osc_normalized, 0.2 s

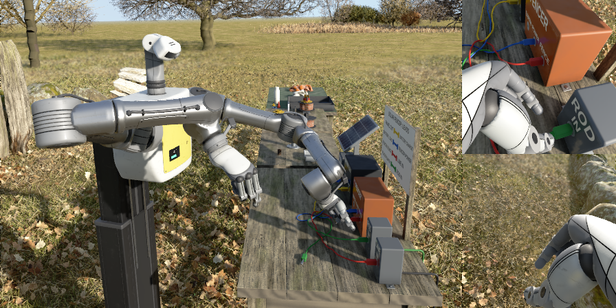R 495 -351 373, 14 21 -97, 83 -55 0, 17, tips 15 28 134, 16 74 136, 7 47 80, -11 43 71. L 714 136 104, 62 -7 -78, 21 -94 26, 17, tips 15 -27 134, 16 -74 135, 7 -47 80, -11 -43 71. Base. Camera 812 -1343 812, -33 90 -29, 94 34 -2

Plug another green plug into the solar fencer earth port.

[0.000, 0.000, 0.000, 0.000, 0.000, 0.000, 0.68, 0.000, 0.000, 0.000, 0.000, 0.000, 0.000, 0.000, 0.000, 0.000, 0.000, 0.000, 0.000, -0.093, -0.017, 0.031, 0.020, 0.001, -0.206, 0.68, 0.000, 0.000, 0.000, 0.000, 0.000, 0.000, 0.000, 0.000, 0.000, 0.000, 0.000, 0.000, 0.000, 0.000, 0.000]
